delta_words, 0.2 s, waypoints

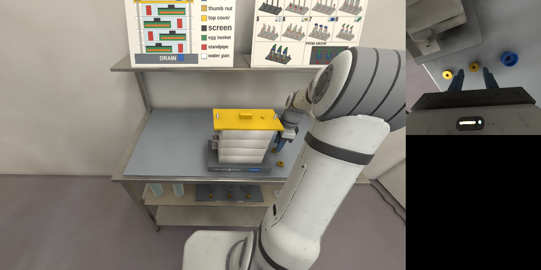R 348 510 478, 0 100 0, 24 0 97, 44. Base. Head 1 43. Camera 572, 0 68 73, 100 0 0

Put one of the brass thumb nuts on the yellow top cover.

R down 24 away 1 tipaway 0 close 1 B500500500 E499500
